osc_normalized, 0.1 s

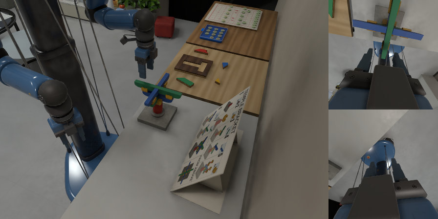R 276 -180 179, 0 0 -100, -19 -98 0, 46. L 237 214 252, -1 0 -100, 34 -94 0, 59. Base. Camera 833 -324 842, -47 52 -72, 73 68 2

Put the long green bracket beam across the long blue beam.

[0.000, 0.000, 0.000, 0.000, 0.000, 0.000, 0.01, 0.000, 0.000, 0.000, 0.000, 0.000, 0.000, -0.27, 0.000, 0.000, 0.000]
